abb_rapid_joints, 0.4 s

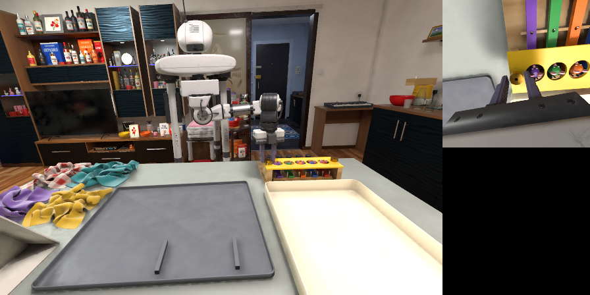R joints -83 93 79 114 83 99 155, 639 197 98, 0 0 -100, 11 99 0, 33. Torso joints 554. Base. Camera 1324 -145 411, -92 21 -33, 23 97 -4
MoveAbsJ [-82.9,92.7,78.5,113.6,83.0,99.4,155.1], vmax, fine, tool0;
g_MoveTo 32.7;
Set_torso [554.3];
Set_base [0.0,0.0,0.0];

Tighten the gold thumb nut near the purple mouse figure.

MoveAbsJ [-83.5,95.6,80.2,113.7,81.1,96.8,104.3], vmax, fine, tool0;
Set_base [-0.1,0.0,0.0];
